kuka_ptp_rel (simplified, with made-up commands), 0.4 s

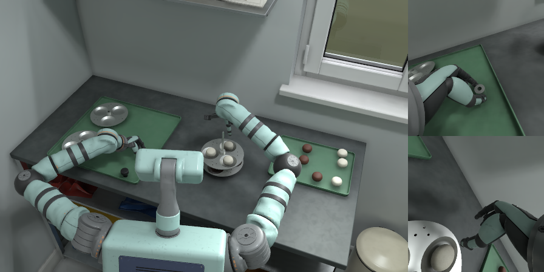R joints 112 51 -55 83 101 -119 91, 694 -140 112, -3 -12 -99, 100 -5 -2, 36, tips 13 6 105, 13 73 106, 6 36 62. L joints 78 85 -45 117 94 -61 83, 604 197 19, 0 -47 -88, -100 1 0, 8, tips 13 -24 104, 13 -53 105, 6 -37 59. Torso joints 64. Base. Camera -476 -177 1155, 73 9 -68, 12 -99 0

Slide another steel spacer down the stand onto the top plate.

R: PTP_REL {A1 -13.18, A2 15.37, A3 10.29, A4 7.82, A5 1.25, A6 13.12, A7 -14.34}
R: GRIP(36.8)
L: PTP_REL {A1 4.10, A2 -0.21, A3 0.44, A4 -0.58, A5 4.05, A6 -4.16, A7 1.32}
L: GRIP(0.0)
L: SET_index({index_x 0.8, index_y 1.2, index_z -0.4})
L: SET_middle({middle_x 0.1, middle_y -0.1, middle_z -3.2})
